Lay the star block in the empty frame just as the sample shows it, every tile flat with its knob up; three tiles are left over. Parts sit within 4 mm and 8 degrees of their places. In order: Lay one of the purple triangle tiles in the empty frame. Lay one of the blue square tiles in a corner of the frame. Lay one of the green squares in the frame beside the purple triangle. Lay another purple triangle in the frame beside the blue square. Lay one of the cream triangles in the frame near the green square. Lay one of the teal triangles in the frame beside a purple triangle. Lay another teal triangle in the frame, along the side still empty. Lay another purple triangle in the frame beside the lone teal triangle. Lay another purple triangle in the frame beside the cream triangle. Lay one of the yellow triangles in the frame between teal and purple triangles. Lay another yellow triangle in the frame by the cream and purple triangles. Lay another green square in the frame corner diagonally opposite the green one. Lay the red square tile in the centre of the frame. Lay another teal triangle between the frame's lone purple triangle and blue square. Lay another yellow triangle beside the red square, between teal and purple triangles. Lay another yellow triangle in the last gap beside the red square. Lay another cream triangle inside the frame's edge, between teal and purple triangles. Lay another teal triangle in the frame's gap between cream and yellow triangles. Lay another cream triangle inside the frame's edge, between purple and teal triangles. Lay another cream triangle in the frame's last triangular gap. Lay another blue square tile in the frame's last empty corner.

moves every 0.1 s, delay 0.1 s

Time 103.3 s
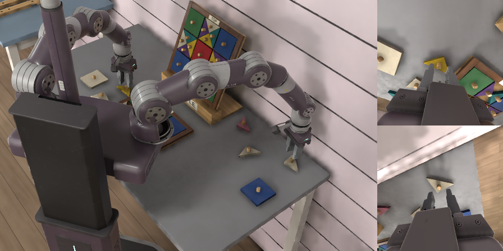C544 R594833563500600500543500410032e547726549 L435837668500600500587500451031e413732621

L498508499
L499508499
L499507499
L499506500
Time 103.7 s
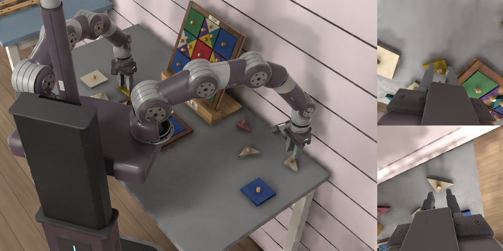C544 R595833563500600500543500410032e547726549 L434841668500600500587500451031e413736622

hold
hold
hold
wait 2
L498499498
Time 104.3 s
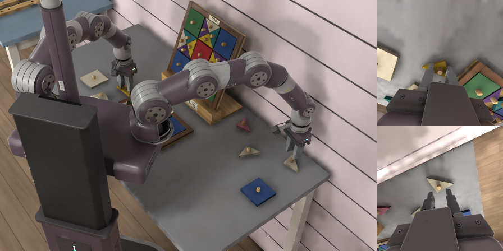C544 R595833563500600500543500410032e547726549 L434843669500600501587500451031e413737622

hold
hold
hold
L499499500500500500468
hold
